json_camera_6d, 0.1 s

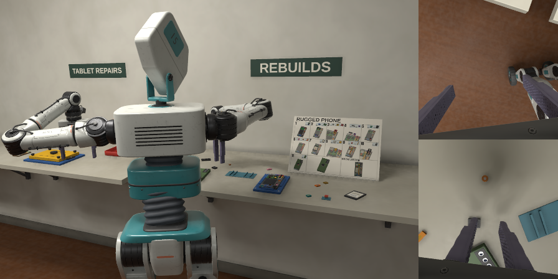R 54 109 1904, 4 97 23, 57 17 -80, 41. L -589 73 1616, 4 97 24, 100 -4 2, 128. Base. Camera 616, -4 -97 -24
{"right": {"position": [0.054, 0.109, 1.904], "rotation": [0.820, -0.161, 0.549, 0.571, 0.169, -0.804], "gripper": 0.041}, "left": {"position": [-0.589, 0.073, 1.616], "rotation": [-0.024, -0.239, 0.971, 0.999, -0.041, 0.015], "gripper": 0.128}, "base": [0.000, 0.000, 0.000]}

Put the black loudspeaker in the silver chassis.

{"right": {"position": [0.031, 0.117, 1.923], "rotation": [0.756, -0.180, 0.629, 0.654, 0.159, -0.740], "gripper": 0.041}, "left": {"position": [-0.589, 0.073, 1.616], "rotation": [-0.024, -0.239, 0.971, 0.999, -0.042, 0.015], "gripper": 0.128}, "base": [0.000, 0.000, 0.000]}
